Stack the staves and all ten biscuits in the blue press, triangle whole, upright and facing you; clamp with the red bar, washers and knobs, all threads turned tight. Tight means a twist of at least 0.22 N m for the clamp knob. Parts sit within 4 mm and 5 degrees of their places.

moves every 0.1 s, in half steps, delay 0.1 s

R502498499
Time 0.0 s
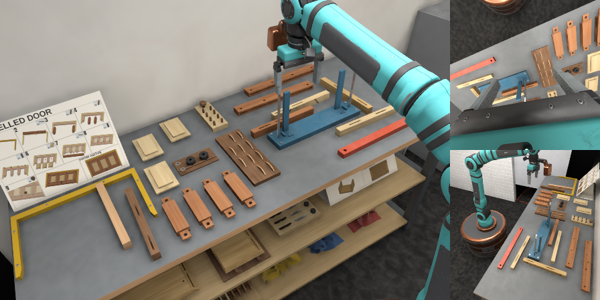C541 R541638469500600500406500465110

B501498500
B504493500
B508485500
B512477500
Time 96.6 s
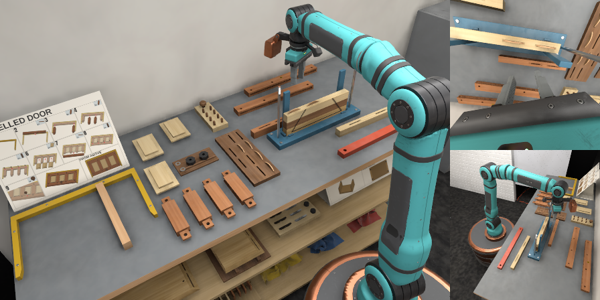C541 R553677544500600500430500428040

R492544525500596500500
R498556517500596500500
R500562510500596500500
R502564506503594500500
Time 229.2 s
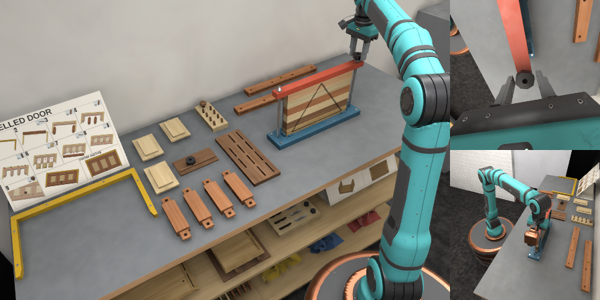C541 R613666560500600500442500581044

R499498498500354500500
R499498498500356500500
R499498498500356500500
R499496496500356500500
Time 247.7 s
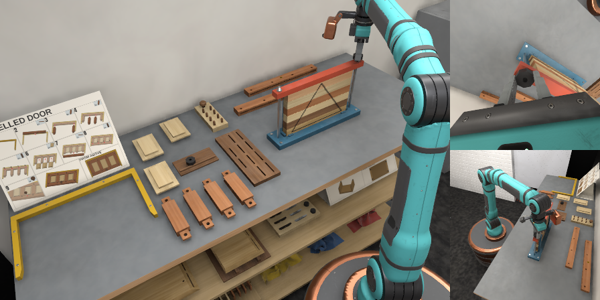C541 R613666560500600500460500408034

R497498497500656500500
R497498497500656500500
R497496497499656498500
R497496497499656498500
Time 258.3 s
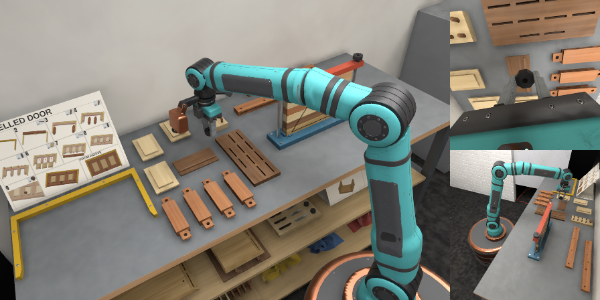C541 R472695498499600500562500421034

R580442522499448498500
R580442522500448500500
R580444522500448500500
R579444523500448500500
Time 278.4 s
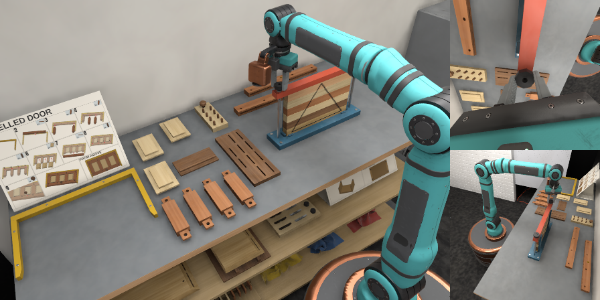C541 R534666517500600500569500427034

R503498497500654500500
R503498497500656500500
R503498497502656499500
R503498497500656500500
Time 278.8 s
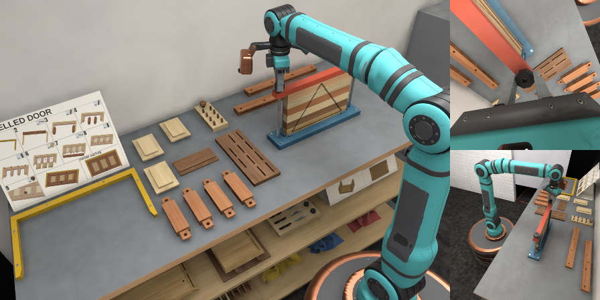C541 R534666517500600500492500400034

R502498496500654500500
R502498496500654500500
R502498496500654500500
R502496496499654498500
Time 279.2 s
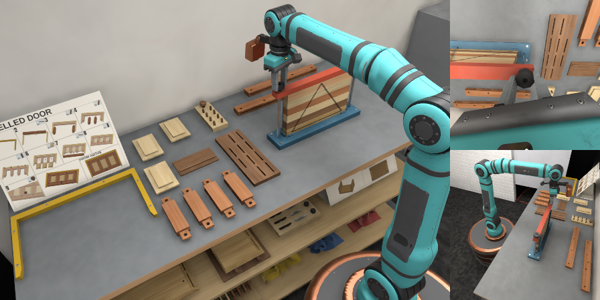C541 R534666517500600500421500439034

R502496496499654498500
R502496496499654498500
R502496496500656500500
R501496494500656500500
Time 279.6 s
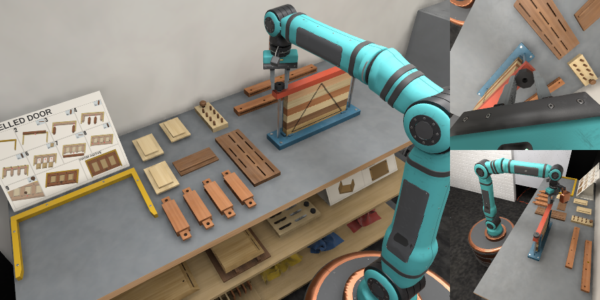C541 R534666517500600500402500518034

R501496494500656500500
R501496494500654500500
R499496496498654501500
R499496496498654501500
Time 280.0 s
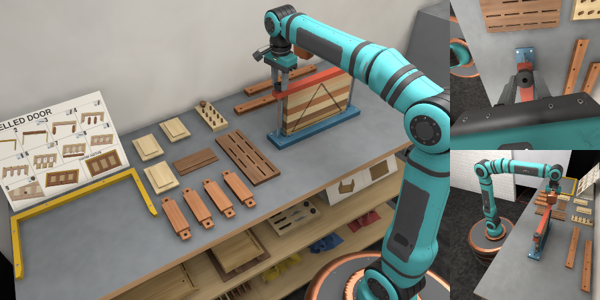C541 R534667517500600500448500585034

R499496496498654501500
R499496496498654501500
R500496497498648501500
R500496497498608501500
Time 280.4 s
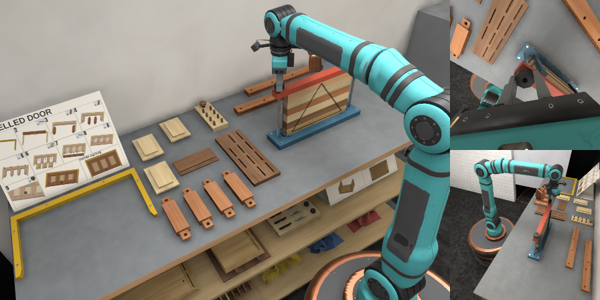C541 R534667517500600500528500596034

R500496497500564500500
hold
hold
hold
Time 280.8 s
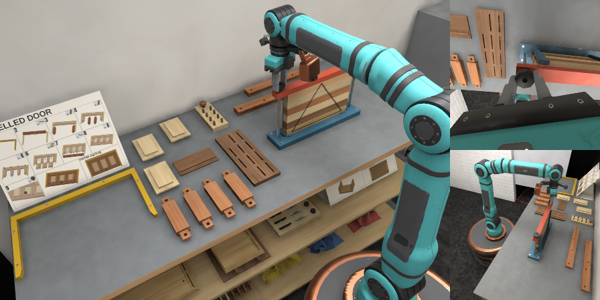C541 R534667517500600500568500573034

hold
R500496497500500500510
hold
hold
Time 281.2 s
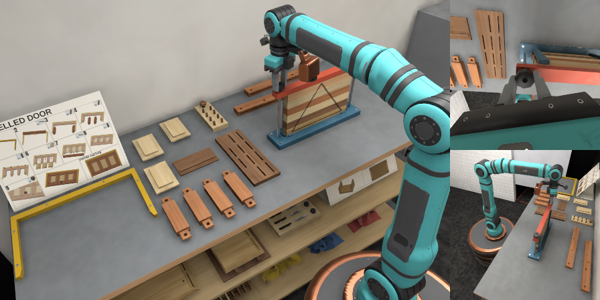C541 R534667517500600500569500572043

hold
R500498500500492500500
R502498499500456500500
R502498499498414501500
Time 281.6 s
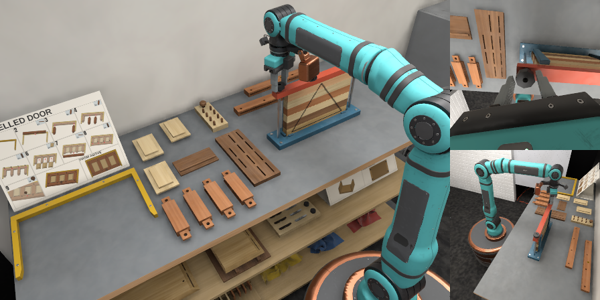C541 R534666516500600500568500573044

R502498499498380501500
R502496499500362500500
R502496499501356502500
R500496497501354502500
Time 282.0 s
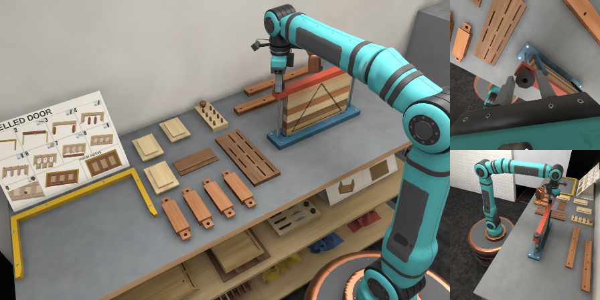C541 R534666517500600499513501599044

R500498497501356502500
R502498499500356500500
R502498499500356500500
R502498499500354500500
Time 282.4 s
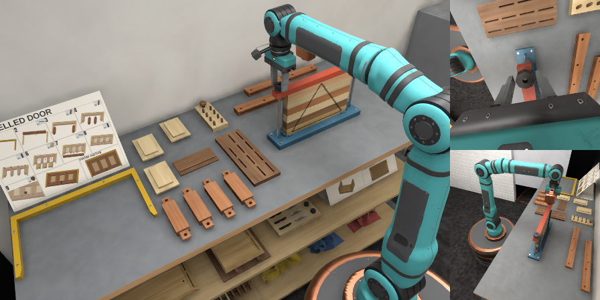C541 R534666517500600499439501580044

R503498497501354502500
R503498497501354502500
R503498497501356502500
R502498499501356502500
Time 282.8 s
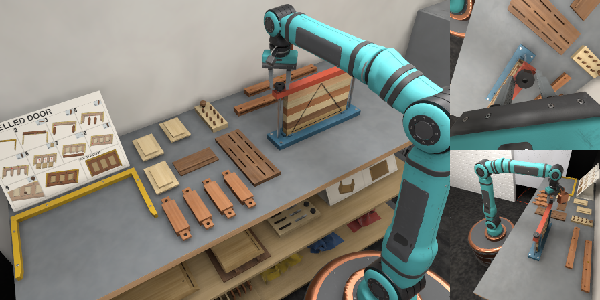C541 R534666517500600500401500513044

R502498499501356502500
R502496499500354500500
R502496499500354500500
R500498497500354500500
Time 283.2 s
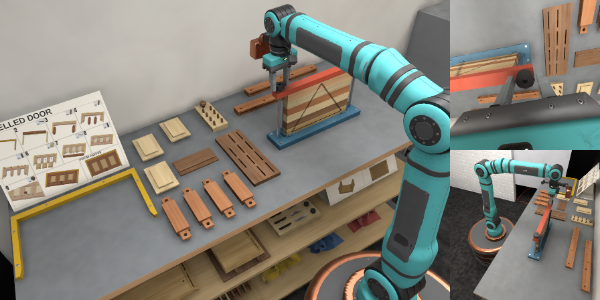C541 R534666517500600500421500439044

R502498499500356500500
R502498499500356500500
R502498499498356501500
R502498499498356501500
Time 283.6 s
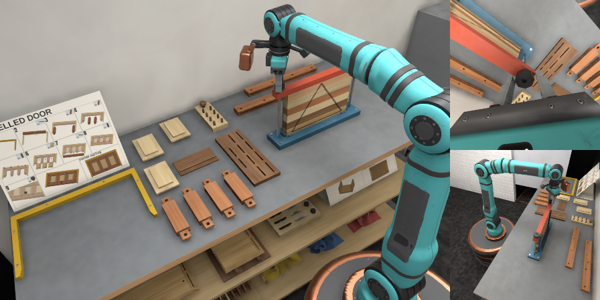C541 R534666517500600500487501401044

R502498499498354501500
R502498499500354500500
R502498499500354500500
R502498499500356500500
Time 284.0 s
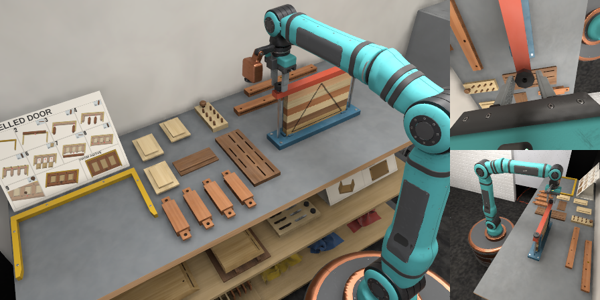C541 R534666517500600500561500421044

R502498499500356500500
R502498499500362500500
R500498497500398500500
hold
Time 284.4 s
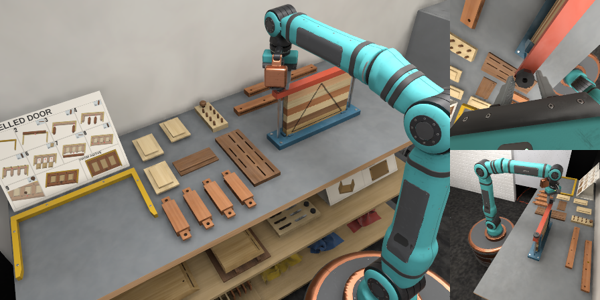C541 R534666517500600500599500485044

hold
hold
hold
R502496499500500500460
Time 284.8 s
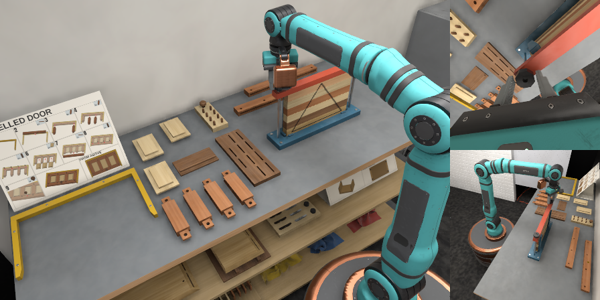C541 R534666516500600500600500502044

R502496499500500500460
R502496499500500500460
R502498499
hold
R502498499500500500460
R502498499500500500490
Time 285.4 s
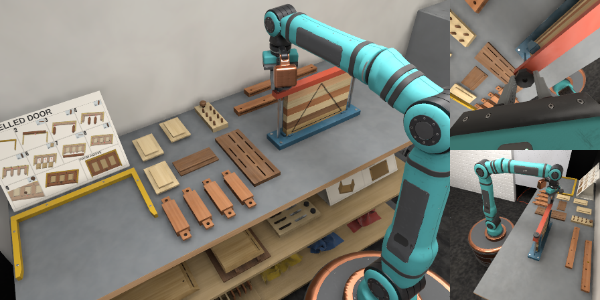C541 R534666517500600500600500502034

R502498499500500500490
R502498499500506500490
R502498499500546500500
R502498499500592500500
R502498499500628500500
R502498499500646500500
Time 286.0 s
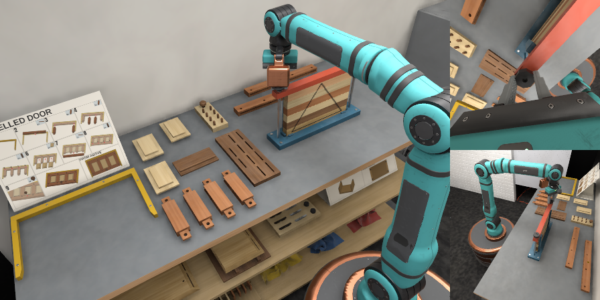C541 R534666517500600500597500475034

R502498499500652500500
R502498499500654500500
R502498499500654500500
R503498497500654500500
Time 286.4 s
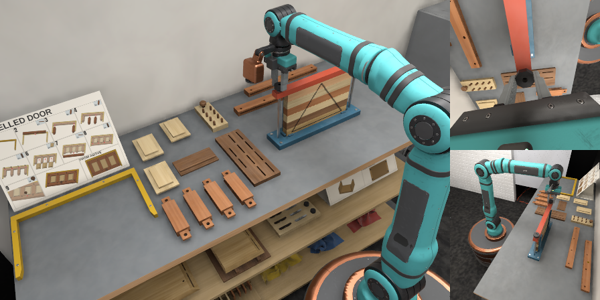C541 R534666517500600500548500412034

R503498497500654500500
R503498497500654500500
R502498496500656500500
R502498496500656500500
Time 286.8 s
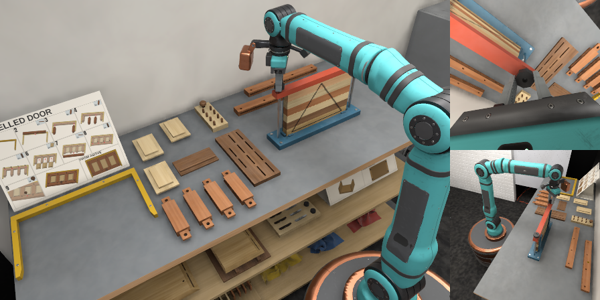C541 R534666517500600500468500405034

R502498496500656500500
R502496496500654500500
R502496496500654500500
R502496496500654500500
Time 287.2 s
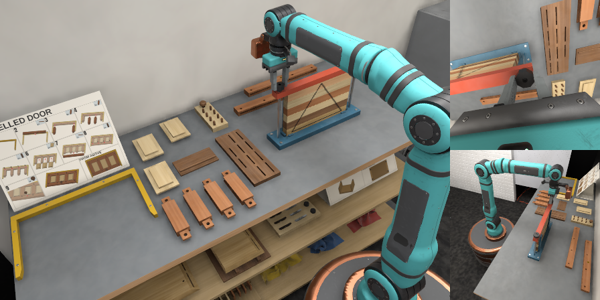C541 R534666517500600500408500461034

R502496496500654500500
R502496496500654500500
R502496496500654500500
R501496494500656500500
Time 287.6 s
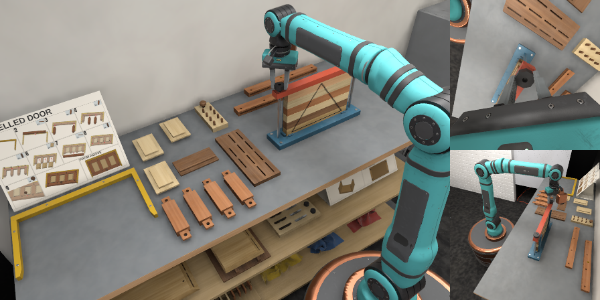C541 R534666517500600500409500542034

R501496494500656500500
R499496496500656500500
R499496496500654500500
R499496496500654500500
